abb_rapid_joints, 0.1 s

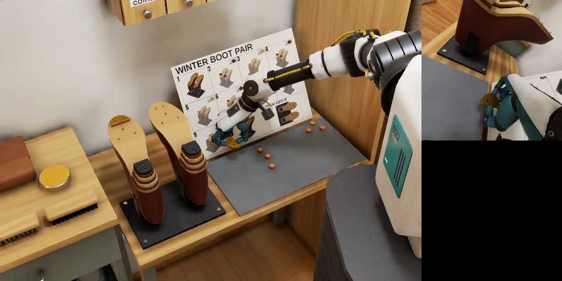R joints -20 60 73 97 -31 -48, 292 -589 805, 0 0 -100, 99 16 0, 16, tips 17 25 107, 18 68 108, 7 45 63, -10 43 56, -22 42 51. Torso joints 459. Base. Camera 368 581 1912, -1 -73 -68, -100 6 -4
MoveAbsJ [-20.5,59.8,72.8,96.9,-31.4,-47.7], vmax, fine, tool0;
g_MoveTo 16.1;
Set_thumb [17.2,25.4,106.6];
Set_index [17.5,67.6,107.6];
Set_middle [6.5,45.4,62.7];
Set_ring [-10.1,42.8,56.1];
Set_little [-22.0,42.0,50.9];
Set_torso [458.7];
Set_base [0.0,0.0,0.0];

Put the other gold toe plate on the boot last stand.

MoveAbsJ [-20.3,59.2,76.8,81.8,-28.3,-27.3], vmax, fine, tool0;
g_MoveTo 0.9;
Set_thumb [16.2,33.4,103.6];
Set_index [18.5,58.6,104.6];
Set_middle [6.6,45.5,62.6];
Set_ring [-9.8,43.1,56.6];
Set_little [-21.6,42.0,50.8];
